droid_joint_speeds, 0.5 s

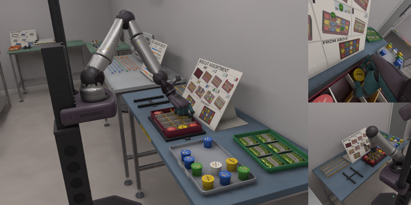R joints -30 45 -45 123 21 -3 46, 476 -131 886, 11 4 -99, 46 -89 2, 28, tips 15 17 107, 17 75 108, 6 45 65, -10 41 58, -22 41 52. Torso joints 710. Base. Camera -21 -1389 1460, 25 91 -34, 95 -29 -7

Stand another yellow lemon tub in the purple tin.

[0.08, -0.18, -0.10, -0.02, -0.11, 0.12, -0.12, 0.71, 0.003, 0.002, 0.000, 0.000, 0.000, 0.000, 0.000, -0.001, 0.007, 0.000, 0.000, 0.004, -0.001, 0.000, 0.004, 0.000, 0.000, 0.000, 0.000]
